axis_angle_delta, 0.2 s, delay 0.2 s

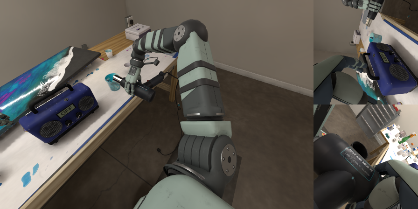R 476 -391 996, 0 -1 -100, -17 99 -1, 60, tips 13 4 104, 19 82 107, 3 71 105, -12 69 104. L 541 70 1141, 47 0 -88, -23 97 -12, 81, tips 13 9 104, 20 -87 105, 5 -87 105, -8 -34 56. Base. Head -53 50. Camera 101 -66 1455, 39 -52 -77, -80 -60 0

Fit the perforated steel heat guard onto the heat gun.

right position: 0.0 -0.1 0.2; rotation: -0.92 0.39 -0.02 0.6; gripper: 4.5; thumb: 0.4 5.2 -1.8; index: -0.3 -2.4 0.2; middle: 0.1 -1.3 -0.3; ring: 0.1 -0.9 -0.1
left position: 0.0 -0.1 0.0; rotation: 0.84 -0.42 -0.34 0.1; thumb: 0.0 0.0 0.0; index: 0.0 0.0 0.0; middle: 0.0 0.0 0.0; ring: 0.0 0.0 -0.1
base: -4.3 10.5 3.8
